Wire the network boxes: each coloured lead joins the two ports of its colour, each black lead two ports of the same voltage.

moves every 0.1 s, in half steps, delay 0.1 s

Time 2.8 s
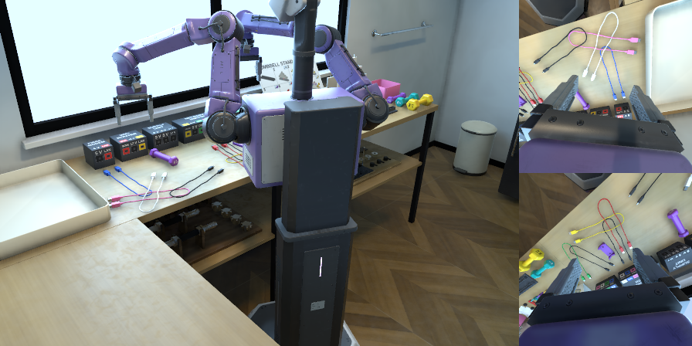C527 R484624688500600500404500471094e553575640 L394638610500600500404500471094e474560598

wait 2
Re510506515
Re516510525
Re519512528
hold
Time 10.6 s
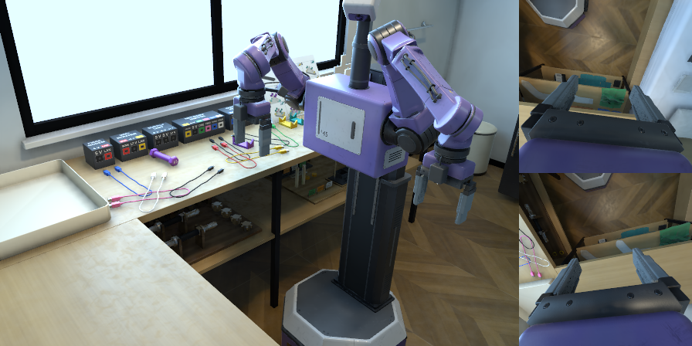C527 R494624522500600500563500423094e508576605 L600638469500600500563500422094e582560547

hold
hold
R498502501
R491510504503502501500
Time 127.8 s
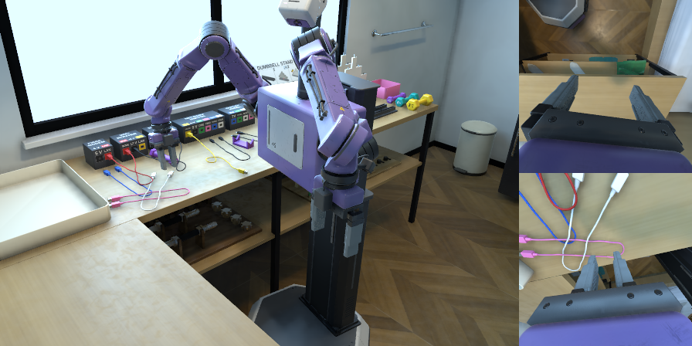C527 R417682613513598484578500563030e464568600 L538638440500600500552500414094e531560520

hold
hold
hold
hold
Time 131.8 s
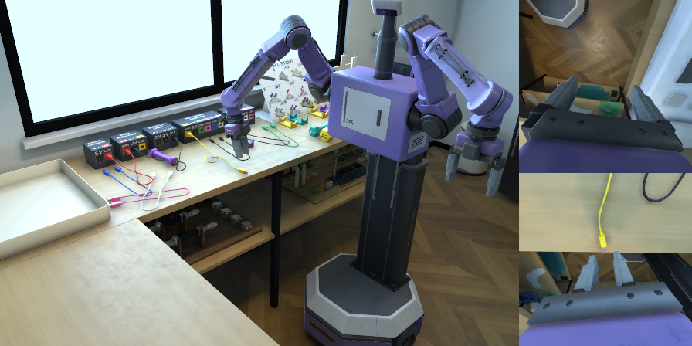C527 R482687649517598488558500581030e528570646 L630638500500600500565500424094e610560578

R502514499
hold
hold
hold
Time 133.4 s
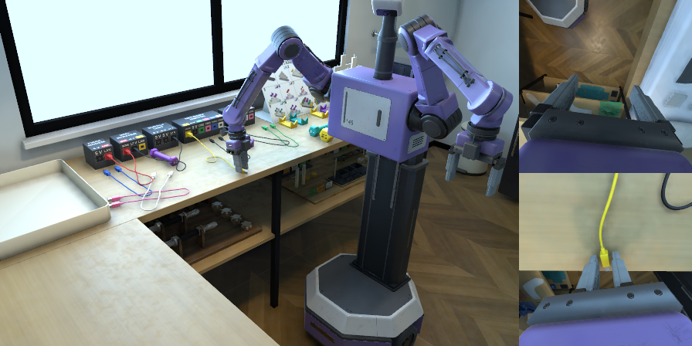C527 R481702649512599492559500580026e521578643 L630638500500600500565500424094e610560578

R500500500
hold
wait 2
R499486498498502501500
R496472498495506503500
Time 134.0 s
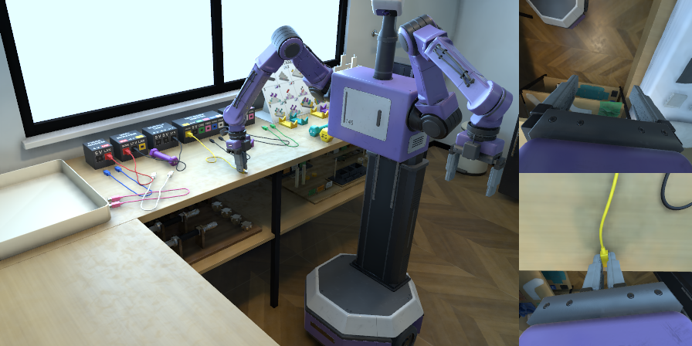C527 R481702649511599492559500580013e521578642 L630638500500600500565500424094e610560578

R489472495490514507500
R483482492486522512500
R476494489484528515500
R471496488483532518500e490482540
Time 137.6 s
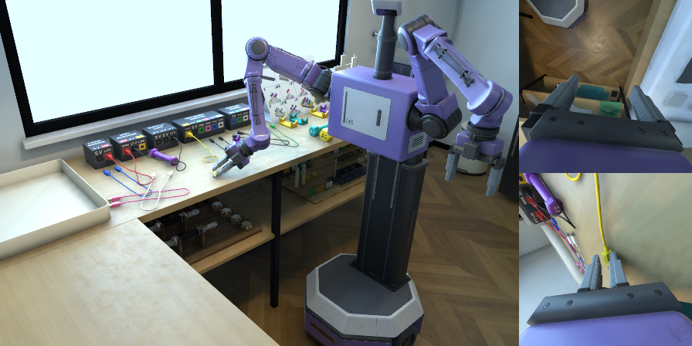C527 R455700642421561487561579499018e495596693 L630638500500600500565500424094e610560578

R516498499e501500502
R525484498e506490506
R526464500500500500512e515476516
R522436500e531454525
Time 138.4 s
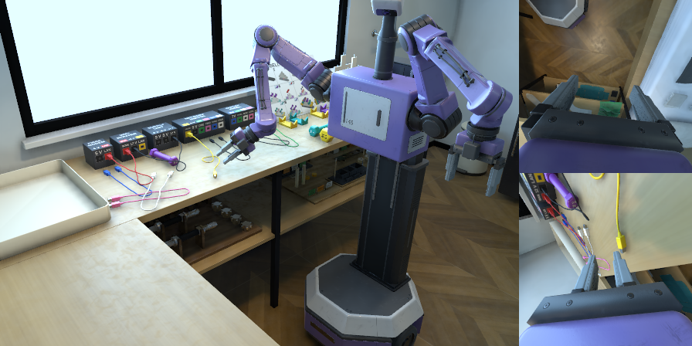C527 R461683641422561487561579499030e502585699 L630638500500600500565500424094e610560578

R500428500e569422481
R500460500e542454484
hold
hold
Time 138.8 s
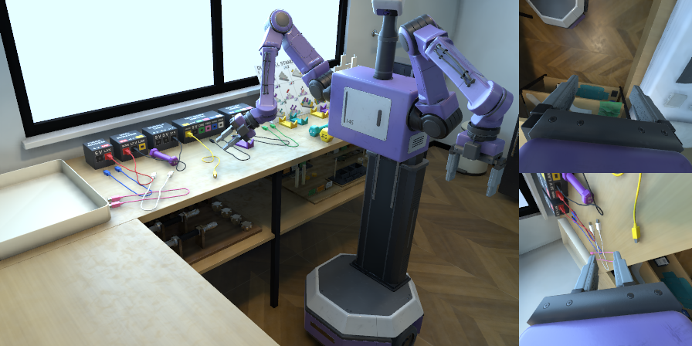C527 R461671641421561487561579499030e514571698 L631638500500600500565500424094e610560578

hold
hold
hold
R500500500
R498506501502498496500e503496493
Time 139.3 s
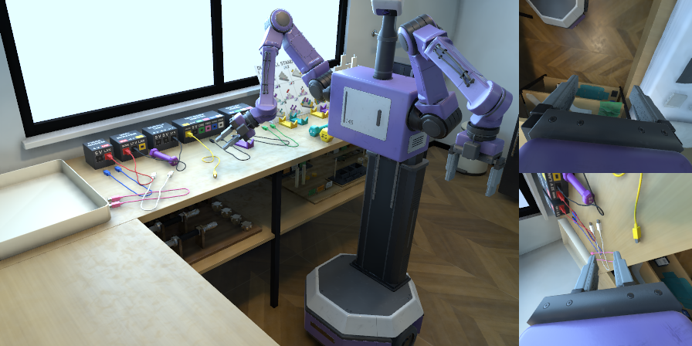C527 R461671642421561487561579499030e515571698 L630638500500600500565500424094e610560578

R495512503506494494500e506492487
R494520506508490490500e507488478
R494524509510488486500e510484472
R493530512512486482500e513482465
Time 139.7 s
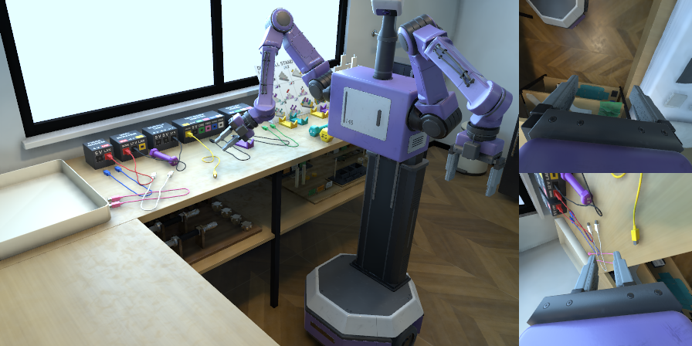C527 R460673642424563487563577503030e516570696 L630638500500600500565500424094e610560578

R494532516515482478500e516480456
R495534522517480475500e519478449
R500534529516480470500e524476441
R505532537514482467500e525480436
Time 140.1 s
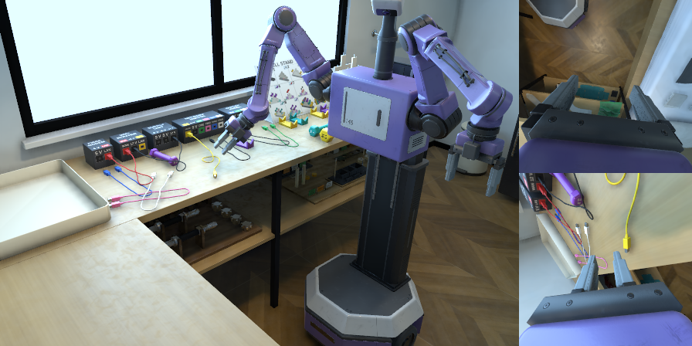C527 R459679645433573485571568516030e518566689 L630638500500600500565500424094e610560578

R514530546514486462500
R526526555513490458500
R539520563511496455500
R551512570510500453500
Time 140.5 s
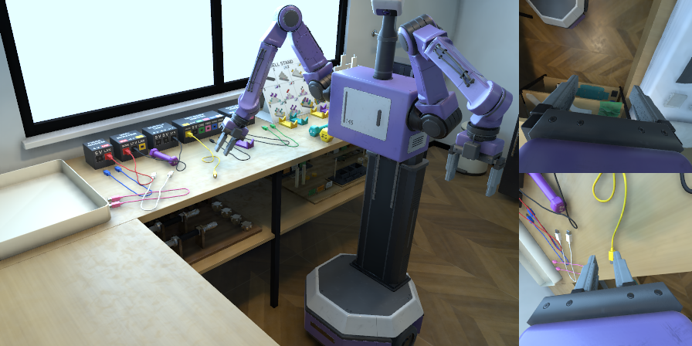C527 R461684652452587487582550529030e523563677 L630638500500600500565500424094e610560578

R561504575510506450500
R567492576510512450500
R568480570510516453500e527506425
R567470562508516457500e529508431
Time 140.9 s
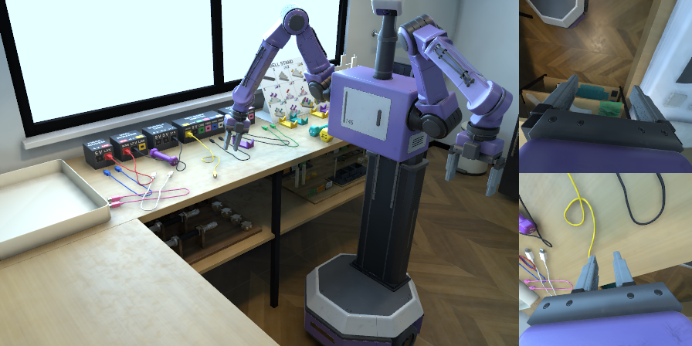C527 R470685665478597494593522529030e528562665 L630638500500600500565500424094e610560578

R565462551508516461500e527512435
R558458541506514465500e525512443
R552456533506514470500e522512450
R545460525504512473500e518512457
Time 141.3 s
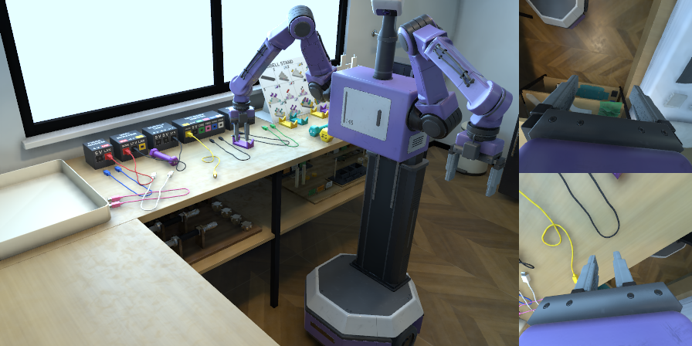C527 R481679675501600499598499520030e534563654 L630638500500600500565500424094e610560578

R536464519505510478500e514510467
R528472513503506483500e510510475
R517482508503504491500
hold
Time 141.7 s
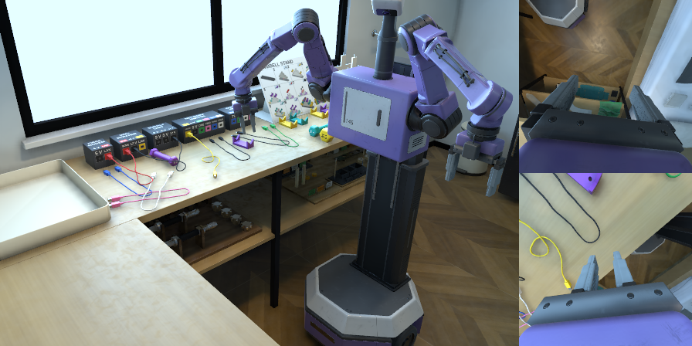C527 R488672679515599502598485514030e537565647 L630638500500600500565500424094e610560578

hold
hold
R500500500
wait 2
B505500500
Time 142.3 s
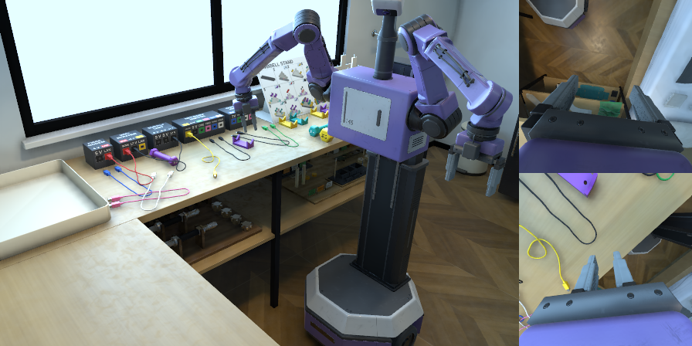C527 R489671679517599502598483513030e537565646 L630638500500600500565500424094e610560578

B517500500
B533500500
B547500500
R491504494501500497500 B556500500
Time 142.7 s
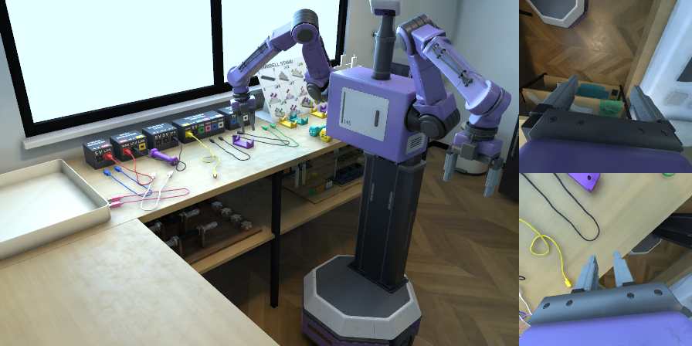C527 R485671676516599502598484513030e533565642 L627637497500600499565500424094e605560574

B561500500
B561500501
B556500501
B546500500
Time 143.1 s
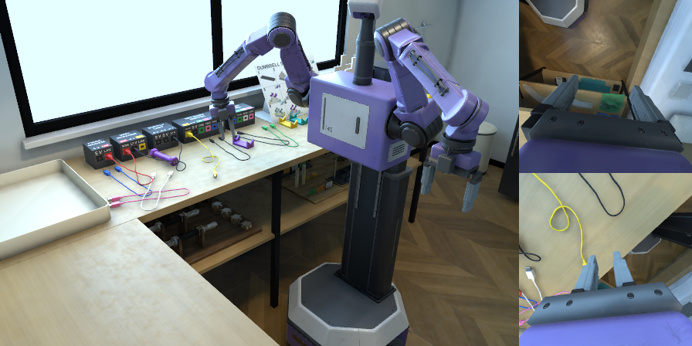C527 R465672659517598502598482513030e514565627 L607638480500600500565500424094e587560558

B532500500
B516500500
hold
hold
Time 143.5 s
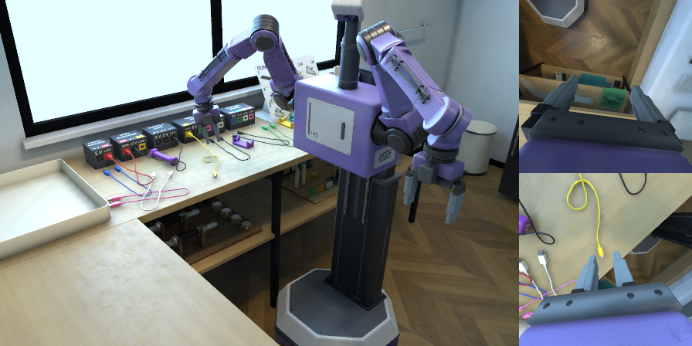C527 R454672649518598503597482513030e503565617 L596638470501600500565500424094e576560549

hold
hold
hold
R499500498
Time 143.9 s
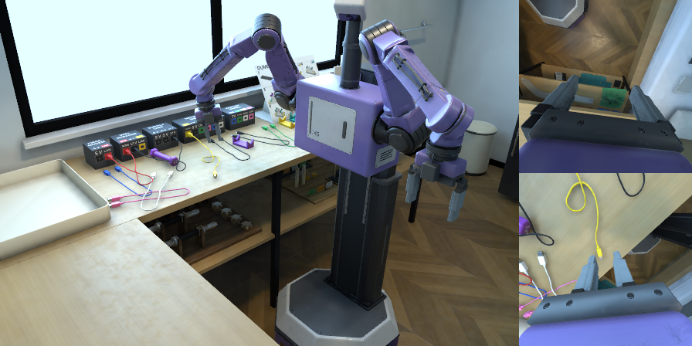C527 R455671650517598502598483513030e503565618 L597638471500600500565500424094e576560549

hold
hold
hold
hold
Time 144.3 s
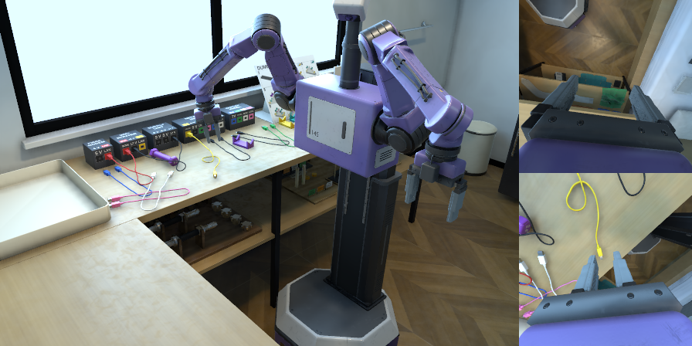C527 R455671650517598502598482513030e503565617 L597638471500600500565500424094e576560549

R499512498500500500490
R499524496
R501550490
R500572486
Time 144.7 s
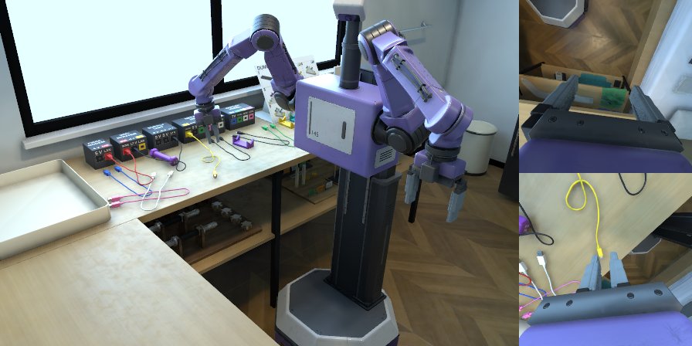C527 R455673650517598502598482513020e502566618 L597638471500600500565500424094e576560549

R498588482e445532496
R498588482e443536494
R498572487e453532495
R499548491
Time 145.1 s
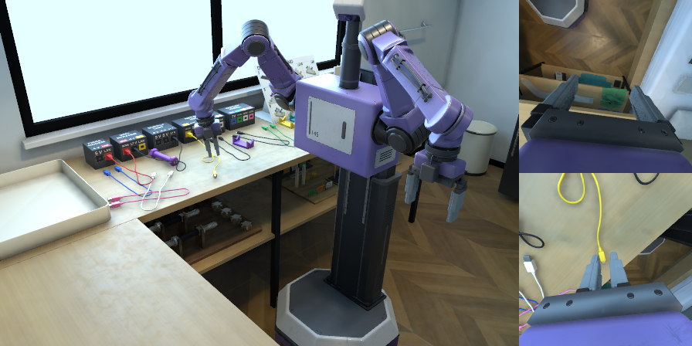C527 R454687647518598502598482513020e493571617 L597638471500600500565500424094e576560549

R499524496
hold
hold
R500500500
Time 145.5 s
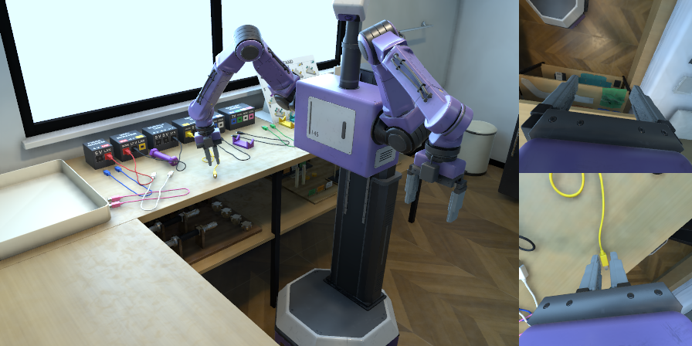C527 R454693646518598502598482513020e489573617 L597638471500600500565500424094e576560549

hold
R499502503500500500494
R498510508500498500500
R495522515
R495536518500498500500
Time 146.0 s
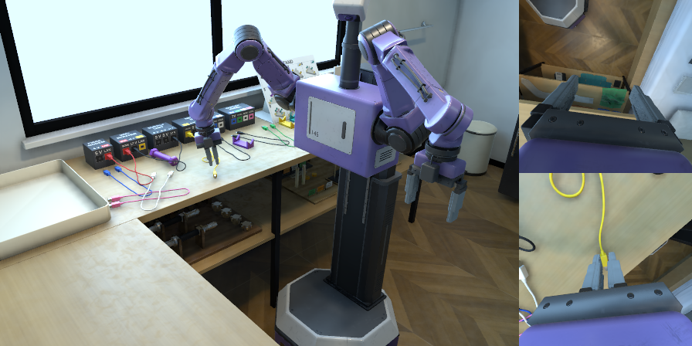C527 R454694646517598502598482513014e489574617 L597638471500600500565500424094e576560549

R497544517500498500500
R499542510
R503534505
R503520501
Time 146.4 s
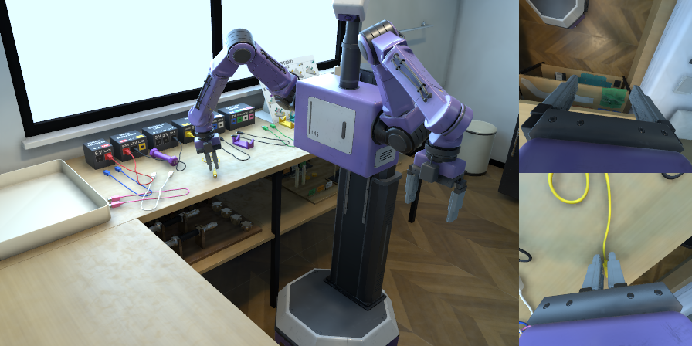C527 R454701649518598502597482514014e482577619 L597638471500600500565500424094e576560549

hold
hold
R500500500
R500500500500500500486
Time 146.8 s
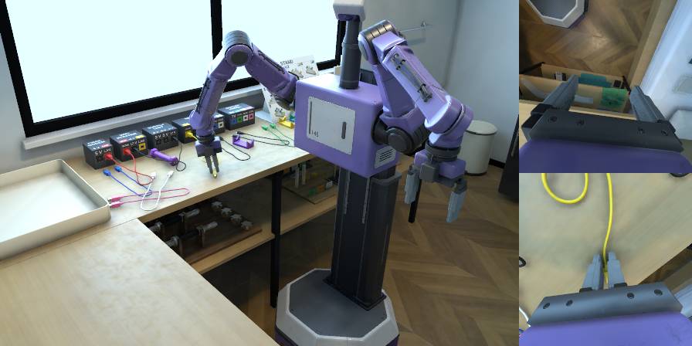C527 R454703649517598503597482515014e480578620 L597638471500600500565500424094e576560549

hold
hold
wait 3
Re498494511
Re494482542
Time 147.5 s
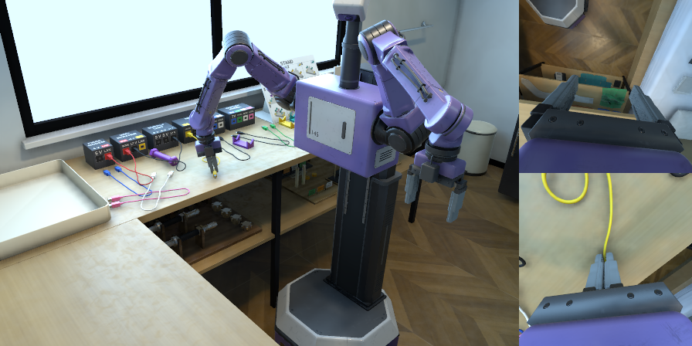C527 R454703649517598503597482515006e480578620 L597638471500600500565500424094e576560549

Re489472571
Re490470588
Re490474588
Re493482584
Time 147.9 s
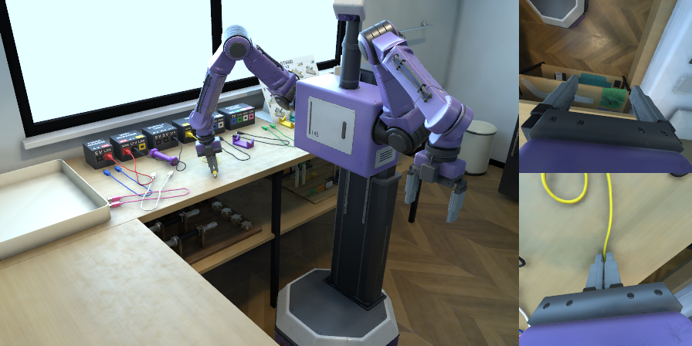C527 R454703649518598503597482514006e479575630 L597638471500600500565500424094e576560549

Re493486581
Re497492579
Re497496579
Re498500578
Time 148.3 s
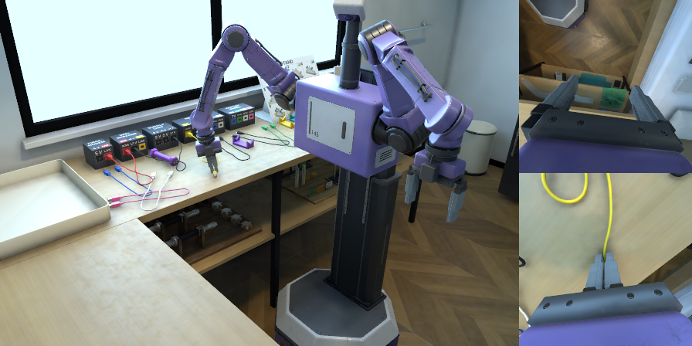C527 R454703649518598502597482514006e477572644 L597638471500600500565500424094e576560549

Re499504579
Re500508581
Re501514585
Re502518587
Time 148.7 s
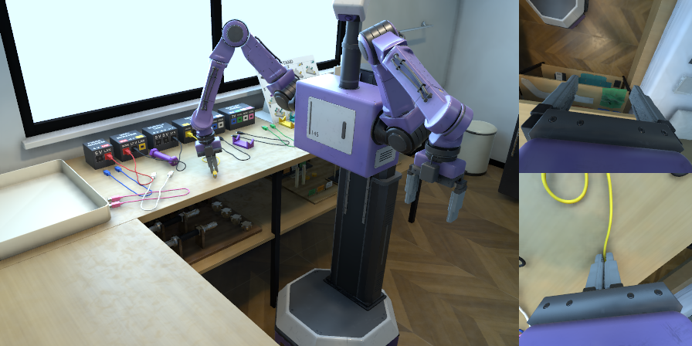C527 R454703649517598502597482515006e477572658 L597638471500600500565500424094e576560549

Re505526592
R498494501501502502500e509524580
R498484501499506503500e517508551
R497478499501516504500e520490520
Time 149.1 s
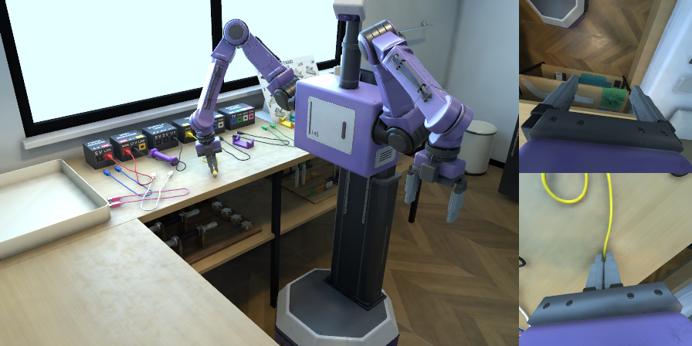C527 R454703649517598502597482514006e477576674 L597638471500600500565500424094e576560549

R493482497501528509500
R491490497500540512500
R489496498500546514500
R487498499501548516500
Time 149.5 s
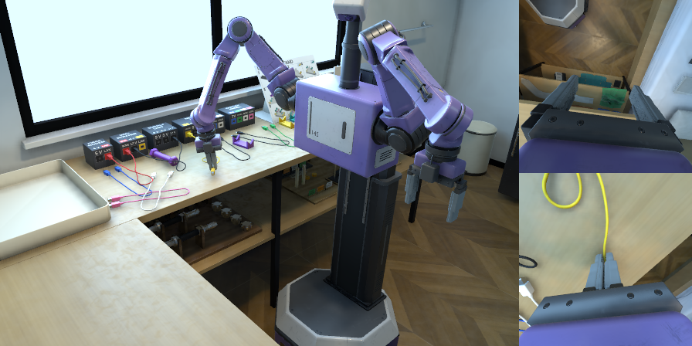C527 R453700649513599500599487500006e480574675 L597638471500600500565500424094e576560549

R487496499503548515500
R487496499505548516500
R488496500507546514500
R489498502509544518500
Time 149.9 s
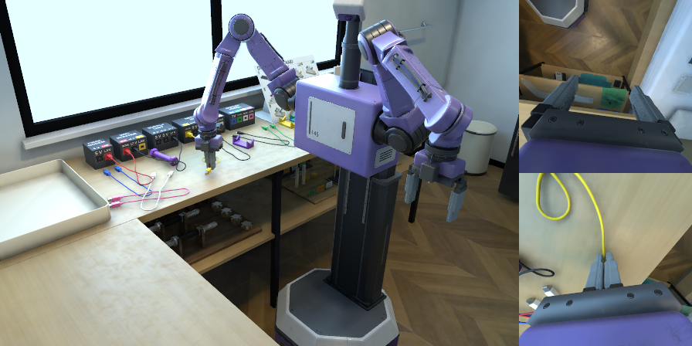C527 R451700648503600499596496471006e482570668 L597638471500600500565500424094e576560549

R491498504511540517500
R493498504514538517500
R493496504515536516500
R493496504518536517500
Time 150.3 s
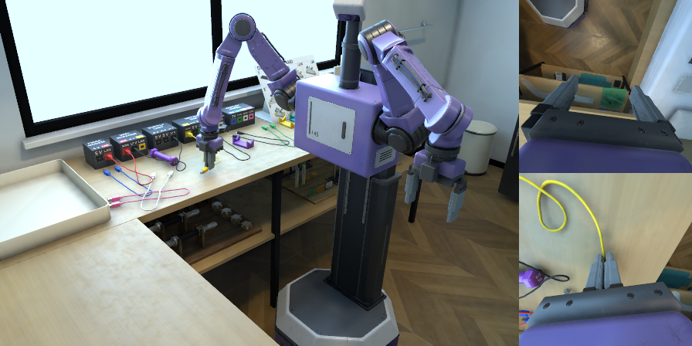C527 R449699649494600506585508447006e483567654 L597638471500600500565500424094e576560549

R493496507518536517500
R493496507519536514500
R494496509520536513500
R496496508521536510500
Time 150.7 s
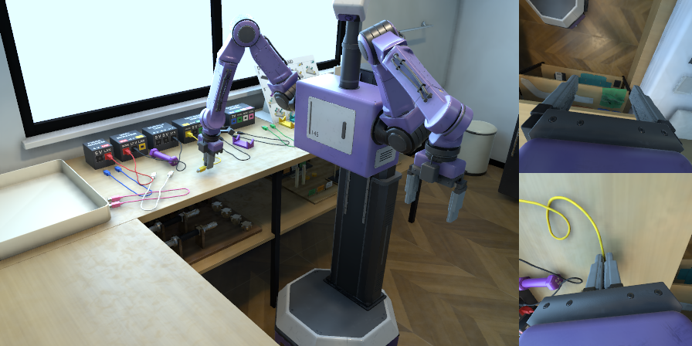C527 R448699650486597519569523432006e486567635 L597638471500600500565500424094e576560549

R496496508521536510500
R497496507521534510500
R498498508523532509500
R498498508526530507500
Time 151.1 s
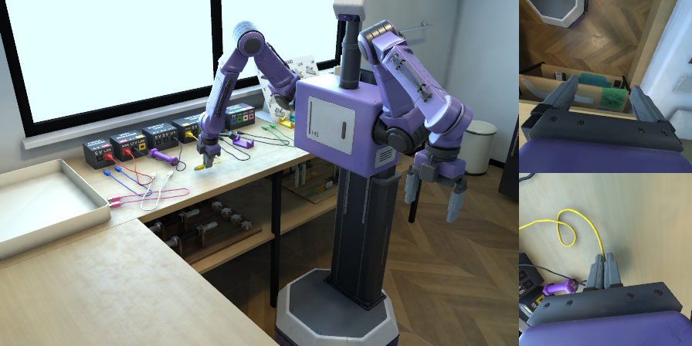C527 R447698651486593534551536422006e490572619 L597638471500600500565500424094e576560549

R498500508527526504500
R498500508528524503500
R498502508529522500500
R500502507529520500500e500546460
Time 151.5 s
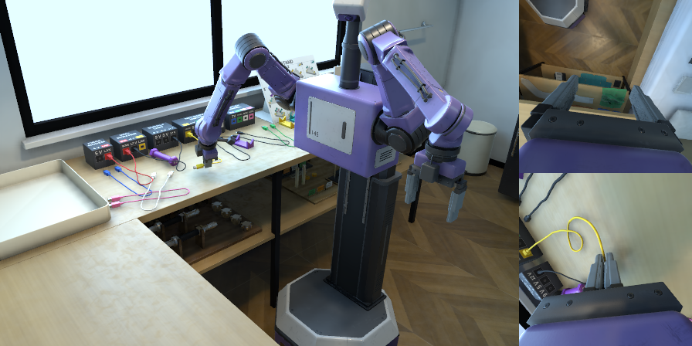C527 R447698653489586550536551422006e493579606 L597638471500600500565500424094e576560549

R500500507529520500500e491540472
R500500507529518500500e486536483
R498500508529520500500e481536486
R500500507528520499500e477536491
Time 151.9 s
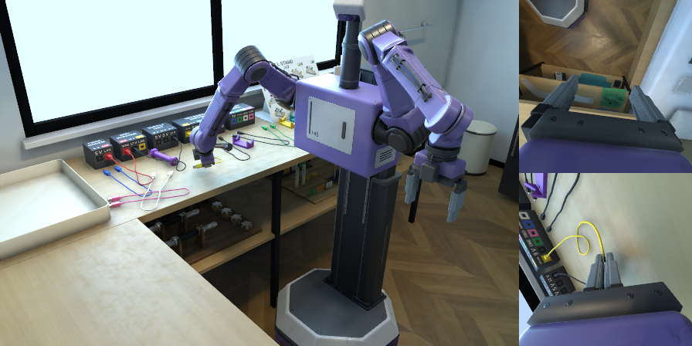C527 R446698654496575566526564428006e492587600 L597638471500600500565500424094e576560549

R500500507528520499500e473536496
R500500507528520499500e469536501
R500500507529518497500e467536505
R501502504525516498500e467534508
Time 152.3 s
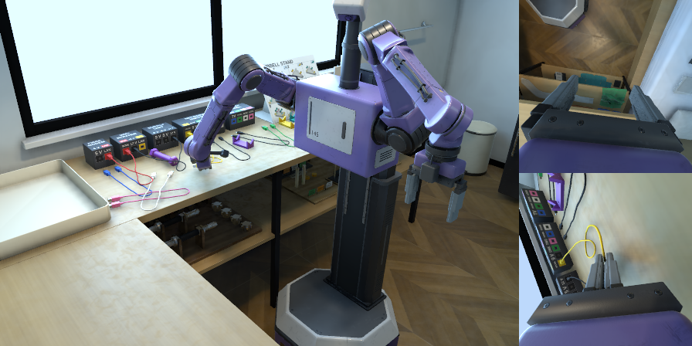C527 R446698655505563577518576437006e488593599 L597638471500600500565500424094e576560549

R501510504518512498500
R499514503511508498500e477524505
Re486514504
hold
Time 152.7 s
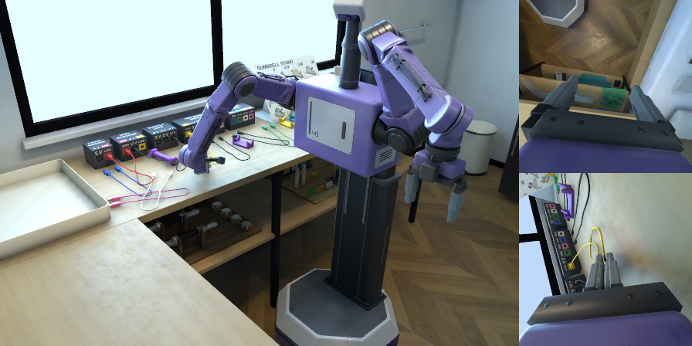C527 R446699656513553584514583446006e483599600 L597638471500600500565500424094e576560549

hold
hold
R502500499500500500510
R500500500500500500507
